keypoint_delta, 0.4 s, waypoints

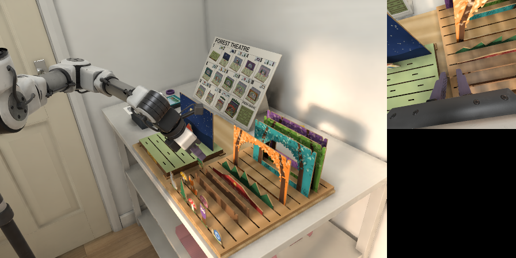R -30 504 719, 44 86 26, 50 0 -86, 22. Base. Camera 591, -5 50 86, 100 9 0

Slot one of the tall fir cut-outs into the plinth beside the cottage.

R492483586502498496479502534 B500500500
